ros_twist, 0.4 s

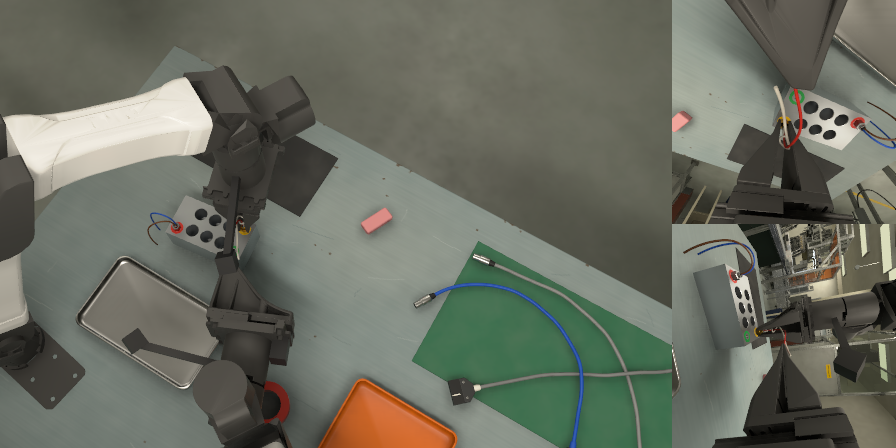R 309 122 111, 84 54 -11, 9 6 99, 0. L 373 160 64, 1 0 -100, -47 88 0, 9. Camera 198 -151 962, 27 23 -94, 64 -77 0

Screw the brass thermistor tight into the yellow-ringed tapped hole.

right_twist: {linear: {x: 0.003, y: -0.001, z: -0.001}, angular: {x: 0.00, y: 0.00, z: 0.00}}
right_gripper: {position: 0.000}
left_twist: {linear: {x: 0.000, y: -0.001, z: 0.000}, angular: {x: 0.01, y: -0.02, z: -1.91}}
left_gripper: {position: 0.007}
